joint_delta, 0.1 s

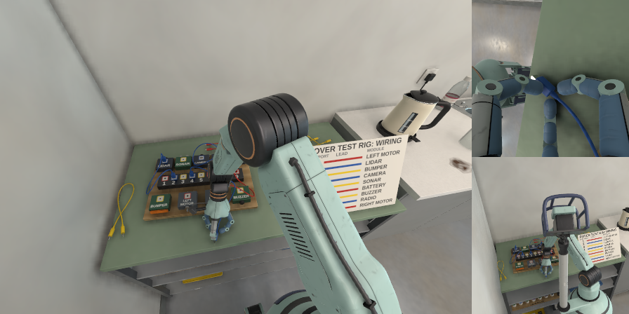R joints -21 44 106 23 53 22, 314 222 858, -50 17 -85, 80 -27 -53, 22, tips 0 -19 132, 17 9 132, -17 9 133. Torso joints 302. Base. Camera 49 195 1554, 67 -12 -73, -18 -98 0

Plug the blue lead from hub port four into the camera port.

R499504499501496499499t500500500i498499500m502499500 B500500500
